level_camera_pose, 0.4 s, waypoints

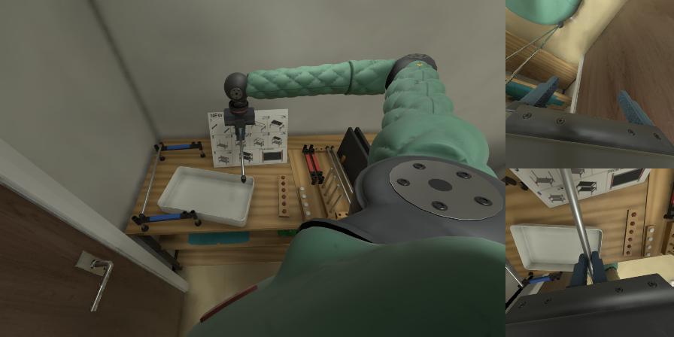R -49 526 610, 0 100 -1, 100 0 9, 11. L -299 957 -184, -25 87 42, -90 -5 -44, 110. Base. Head -38 50. Camera 1653, 0 77 64, 100 0 0
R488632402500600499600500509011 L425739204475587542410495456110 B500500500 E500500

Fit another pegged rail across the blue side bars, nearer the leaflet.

R451632401501600498599500510000 E501500
